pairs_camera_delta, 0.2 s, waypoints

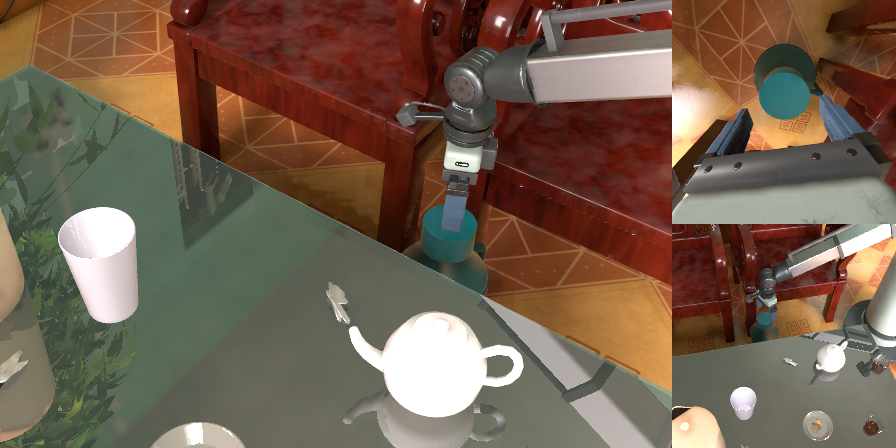R 180 -36 1281, -3 73 68, 19 -67 72, 94. Camera 1225, 3 -73 -69

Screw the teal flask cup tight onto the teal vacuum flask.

position x=+1 y=-29 z=-28 rotation rx=+0.0 ry=+0.1 rz=+0.0
